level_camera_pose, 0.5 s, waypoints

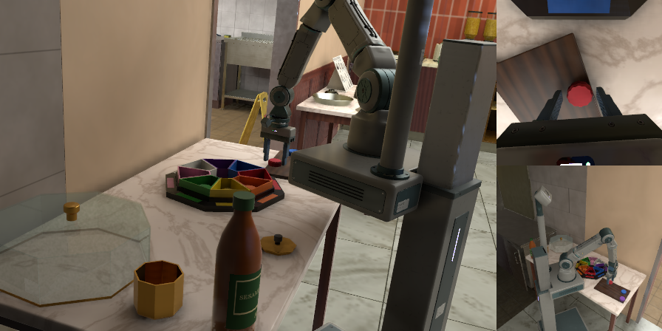R 136 507 1651, 0 100 0, -87 0 50, 59. Base. Camera 541, 3 31 95, 100 -8 0
R534627663500600500413500550059 B500500500

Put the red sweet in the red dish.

R534629663500600499413500549059
